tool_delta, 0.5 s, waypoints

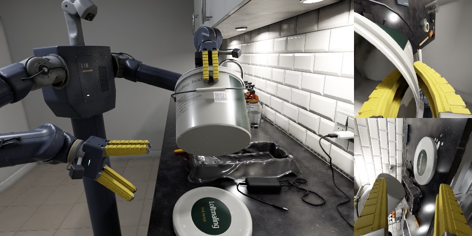R -106 283 510, 93 38 -1, -38 93 1, 110. L 98 89 680, -8 58 -81, -4 -82 -58, 1. Camera 409, -2 27 96, 100 6 0

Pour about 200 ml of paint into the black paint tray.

R500500500 L557536553463493505499
